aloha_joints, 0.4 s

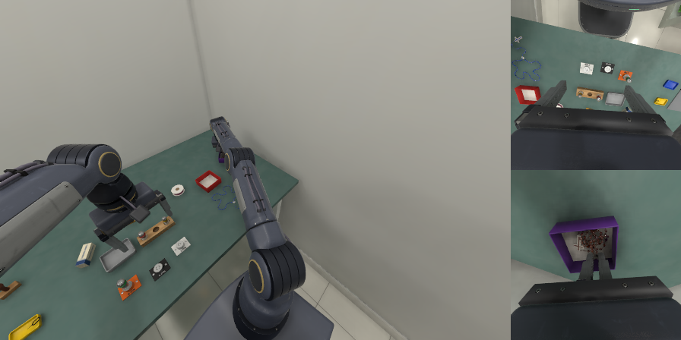R joints 28 67 -4 17 -20 70 23, 648 -588 30, 18 -22 -96, 78 63 0, 9. L joints -46 31 2 82 -15 82 52, 373 -62 242, 0 0 -100, 0 100 0, 110. Torso joints 441. Camera 23 -67 658, 44 -57 -70, -79 -61 0
[-0.805, 0.538, 0.041, 1.435, -0.255, 1.439, 0.911, 1.00, 0.488, 1.164, -0.070, 0.304, -0.351, 1.228, 0.397, 0.08, 0.441]

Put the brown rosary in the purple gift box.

[-0.805, 0.539, 0.041, 1.434, -0.255, 1.439, 0.911, 1.00, 0.488, 1.163, -0.070, 0.306, -0.351, 1.230, 0.397, 0.22, 0.441]
